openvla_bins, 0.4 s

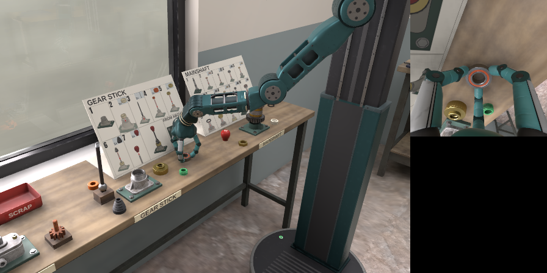R -82 74 1420, -2 89 46, 74 32 -59, 45, tips 0 -30 152, 27 15 152, -27 16 152. Base. Camera 739, 2 -89 -46

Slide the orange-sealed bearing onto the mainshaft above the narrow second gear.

139 99 118 129 134 130 52 128 128 128 128 128 128 128 128 128 128 128 128
